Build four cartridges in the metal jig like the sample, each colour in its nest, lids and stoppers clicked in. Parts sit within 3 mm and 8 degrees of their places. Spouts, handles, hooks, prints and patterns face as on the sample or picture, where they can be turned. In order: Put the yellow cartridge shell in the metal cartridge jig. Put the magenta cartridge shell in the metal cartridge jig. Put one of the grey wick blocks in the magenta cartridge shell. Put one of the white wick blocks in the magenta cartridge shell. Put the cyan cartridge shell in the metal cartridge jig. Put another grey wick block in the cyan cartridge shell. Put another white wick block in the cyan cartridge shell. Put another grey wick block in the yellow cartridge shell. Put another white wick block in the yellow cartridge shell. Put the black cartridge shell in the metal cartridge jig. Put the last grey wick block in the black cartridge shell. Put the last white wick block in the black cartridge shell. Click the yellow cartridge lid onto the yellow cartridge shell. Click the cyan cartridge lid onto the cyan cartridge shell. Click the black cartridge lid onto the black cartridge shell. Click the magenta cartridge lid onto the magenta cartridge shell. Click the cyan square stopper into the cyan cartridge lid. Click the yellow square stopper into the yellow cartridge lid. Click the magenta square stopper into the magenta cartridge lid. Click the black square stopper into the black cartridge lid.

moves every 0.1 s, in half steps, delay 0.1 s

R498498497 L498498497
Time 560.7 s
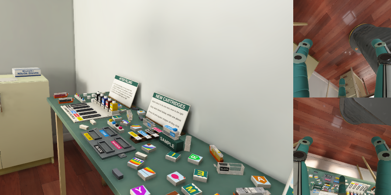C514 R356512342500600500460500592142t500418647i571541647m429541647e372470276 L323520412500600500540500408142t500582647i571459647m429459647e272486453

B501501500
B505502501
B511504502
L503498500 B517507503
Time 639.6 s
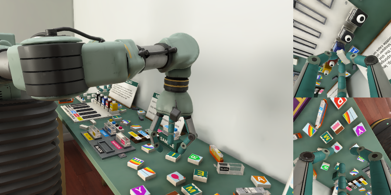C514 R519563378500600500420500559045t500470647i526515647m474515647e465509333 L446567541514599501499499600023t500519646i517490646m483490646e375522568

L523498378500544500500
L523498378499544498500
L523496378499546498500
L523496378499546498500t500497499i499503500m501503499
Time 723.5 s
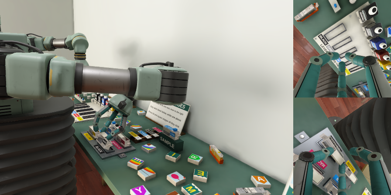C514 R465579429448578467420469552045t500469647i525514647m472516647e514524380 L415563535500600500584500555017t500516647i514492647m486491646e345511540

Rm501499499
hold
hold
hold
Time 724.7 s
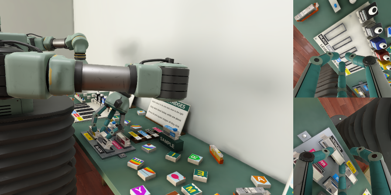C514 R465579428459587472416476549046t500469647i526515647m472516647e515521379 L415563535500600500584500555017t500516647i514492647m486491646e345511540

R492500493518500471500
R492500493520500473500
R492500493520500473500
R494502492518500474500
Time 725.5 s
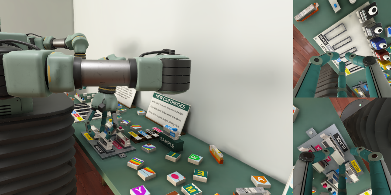C514 R463580427489599492411494545046t500469647i526515647m472516647e515516378 L415563535500600500584500555017t500516647i514492647m486491646e345511540

hold
hold
R500498497
R500498497498500501500
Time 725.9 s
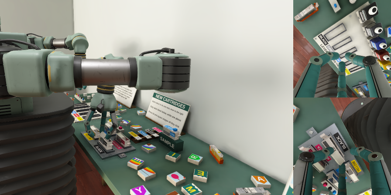C514 R463580427490599493411495545046t500469647i526515647m472516647e515516379 L415564535500600500584500555017t500516647i514492647m486491646e345511540

R500498497496498501500
R500498497494498502500
hold
R500500497497500502500
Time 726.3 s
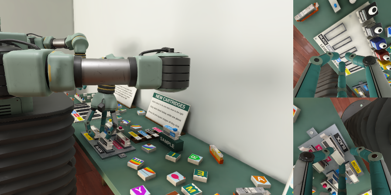C514 R463580427490599490411495545046t500469647i526515647m472516647e515515379 L415563535500600500584500555017t500516647i514492647m486491646e345511540

R500504497497500502500
R500508497
R499510498
R499510498
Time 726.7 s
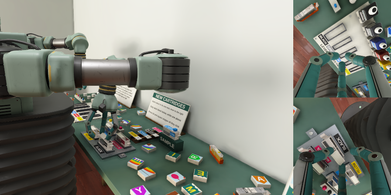C514 R464581427488599488411495545046t500469647i526515647m472516647e515516379 L415563535500600500584500555017t500516647i514492647m486491646e345511540

hold
hold
hold
R499500496502500499500
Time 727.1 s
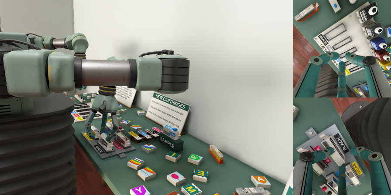C514 R464582427489599489411495545046t500469647i526515647m472516647e514517380 L415563535500600500584500555017t500516647i514492647m486491646e345511540

R498498497504500499500
R498496497504500499500
R498494497504500499500
R499492496505500496500
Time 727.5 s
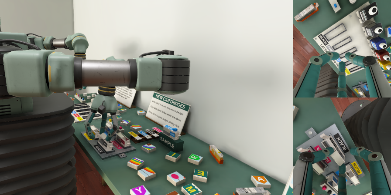C514 R463582427489599490411495545046t500468647i526515647m472516647e515517379 L415564535500600500584500555017t500516647i514492647m486491646e345511540

R499492496506500495500
R498494497506502495500
R498496497505500494500
R498498497507500492500
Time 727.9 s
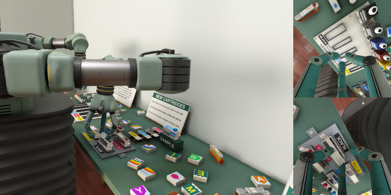C514 R463581427492599494411495545046t500468647i526515647m472516647e515516378 L415563535500600500584500555017t500516647i514492647m486491646e345511540

R498498497506500491500
R498498497506500491500
R498498497506500491500
R498498497507500492500
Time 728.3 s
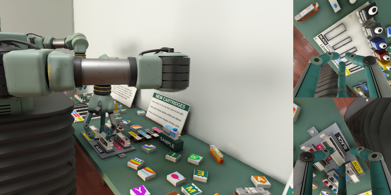C514 R463581427498600498411499545046t500468647i526515647m472516647e514515380 L415563535500600500584500555017t500516647i514492647m486491646e345511540

R496498495505500494500
R499498496504500495500
hold
hold
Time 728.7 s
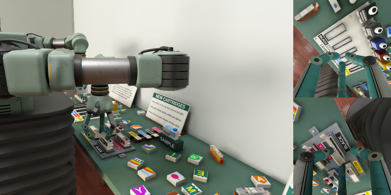C514 R463581427501600500410501545046t500468647i526515647m472516647e514515380 L415563535500600500584500555017t500516647i514492647m486491646e345511540

R499498498
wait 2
R499500498498500501500
R499502498
R499504498
R499506496
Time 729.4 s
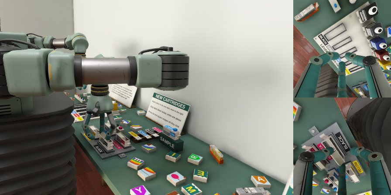C514 R463581427501600499411501545046t500468647i526515647m472516647e514515380 L415563535500600500584500555017t500516647i514492647m486491646e345511540

R499508496
R499510496
hold
hold
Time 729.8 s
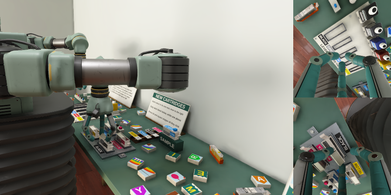C514 R463583427501600499410501545046t500468647i526515647m472516647e514516380 L415563535500600500584500555017t500516647i514492647m486491646e345511540

hold
Rm501499500
Rt500501500m501500500
Rt500499500i501500500m499500500
Rt500497500i502501500m498501500
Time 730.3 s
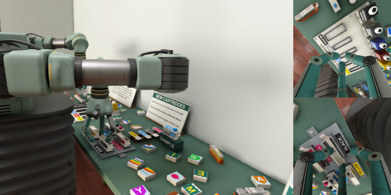C514 R463584427501600499410501545046t500468647i526515647m472517647e514516380 L415563535500600500584500555017t500516647i514492647m486491646e345511540

Rt500496500i504502500m496502500
Rt500496500i504503500m496502500
Ri504502500m498501500
hold
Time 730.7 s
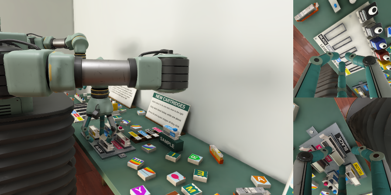C514 R463584427501600499410501545055t500464647i530518647m469519647e514516380 L415563535500600500584500555017t500516647i514492647m486491646e345511540

hold
hold
R498498497
R496494495
R496492495
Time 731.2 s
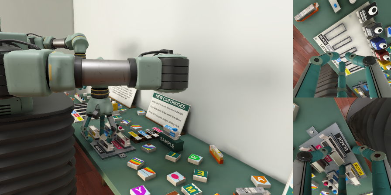C514 R463584427501600499410501545056t500463647i531518647m469519647e514516381 L415563535500600500584500555017t500516647i514492647m486491646e345511540

R498484497
R499478498
R502470499
R503466500500496500500t500506500i496498500m504497500
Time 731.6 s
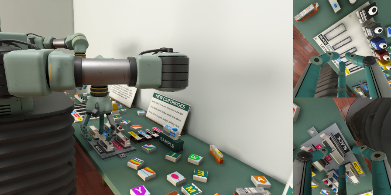C514 R463581426501600499410501545056t500463647i531518647m469519647e514514380 L415563535500600500584500555017t500516647i514492647m486491646e345511540

R504474502500488500500i496497500m505497500
R504486502500478500500t500506500i496497500m505497500
R503498500501472502500t500507500i496497500m505497500
R504500499501470502500t500506500i495498500m505497500
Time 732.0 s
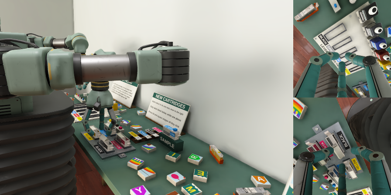C514 R463577427501600499408501539047t500469647i528516647m473516647e514511380 L415563535500600500584500555017t500516647i514492647m486491646e345511540

R504500499500470500500t500507500i495498500m505497500
R506498501500470500500t500506500i495498500m505497500
R504498502500468500500t500506500i496497500m505497500
R504500502500468500500t500506500i496497500m505497500
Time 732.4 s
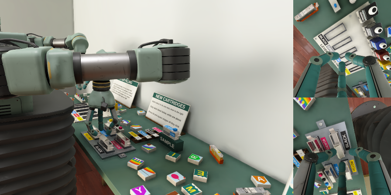C514 R464577427501600500402501521033t500477647i522513647m478513647e514510380 L415563535500600500584500555017t500516647i514492647m486491646e345511540

R503500500500468500500t500506500i496497500m505497500
R503500500500470500500t500506500i495497500m505497500
R506498501501470502500t500506500i495498500m505497500
R506498501500470500500t500506500i495497500m505497500
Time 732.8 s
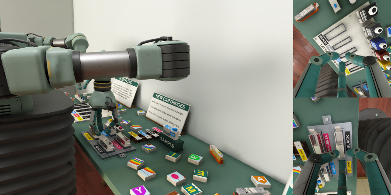C514 R465578428500600499400500501020t500484647i518510647m484509647e514509380 L415563535500600500584500555017t500516647i514492647m486491646e345511540

R506498501500468500500t500506500i495497500m505497500
R503500500500468500500t500506499i495497499m506497499e497484502
R503500500501470502500t500506499i495497499m506497499
R503500500500470500500i495497500m505497500
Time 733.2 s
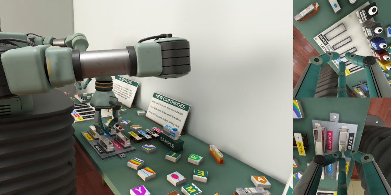C514 R466578429500600499402500481007t500492647i512507647m489506647e514507379 L415563535500600500584500555017t500516647i514492647m486491646e345511540

R506498501502470499500m504497500
R506498501502468499500i496498500m505497499
R506498501501468502500i495497500m504497499
R503500500500470500500t500504498i496497498m505496497
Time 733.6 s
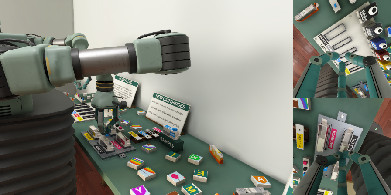C514 R467578429500600500407500463000t500494647i509505647m493505648e514505379 L415563535500600500584500555017t500516647i514492647m486491646e345512540

R503500500500474500500t500506498i494497497m507495496
R503500500500480500500t500506497
R502498499500488500500
Ri495497497
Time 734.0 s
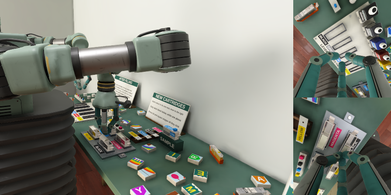C514 R468578430500600500415500447000t500494647i507504647m494504648e513503379 L415563535500600500584500555017t500516647i514492647m486491646e345512540

hold
Rt500505497m506496496
hold
Rt500504498
R499506498501498502500
R498512497t500504498m506497497
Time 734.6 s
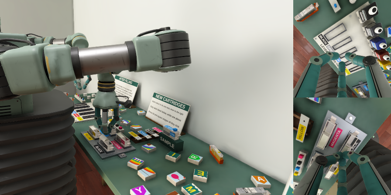C514 R468578430500600500416500446000t500494647i507504647m494504647e513503379 L415563535500600500584500555017t500516647i514492647m486491646e345512540

R498516497
R500512497500498500500i495498497
R500512497
R500514497m505497497
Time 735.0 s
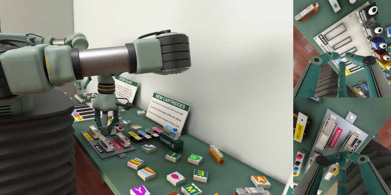C514 R468580430499600500417500444000t500494647i507504647m494505647e514505379 L415563535500600500584500555017t500516647i514492647m486491646e345512540

hold
R502514496
Rt500503498i496498498m504498498
hold
Rt500503498i496498498
hold
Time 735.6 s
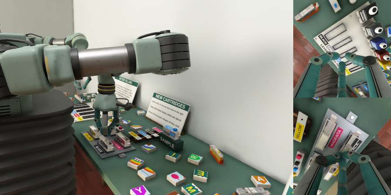C514 R468581430499600500417499444000t500494646i507504646m494505646e514505379 L415563535500600500584500555017t500516647i514492647m486491646e345512540

R502514496t500503498
R502516496
R502520496
R502520496i496499499
R502520496
hold
Ri497499499m503498499
Rt500503498
R502520496
hold
Rt500502499
Rm502498500
Ri498499500
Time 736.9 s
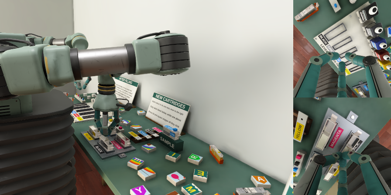C514 R468581430499600500417499444000t500493646i507503645m495505645e514506379 L415563535500600500584500555017t500516647i514492647m486491646e345512540

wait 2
R501510494
R501500494m501499500
R499484496m502498499
R498472497502502499500
